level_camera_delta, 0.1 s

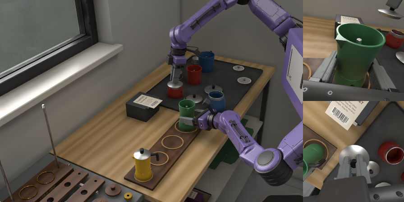R 67 770 1432, -14 99 -4, -29 -1 96, 14. L 115 870 1279, -72 26 65, 67 0 74, 62. Camera 940, -2 52 85, 100 5 0

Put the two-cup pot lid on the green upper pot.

R520487429499453499486 L500500500500500500490
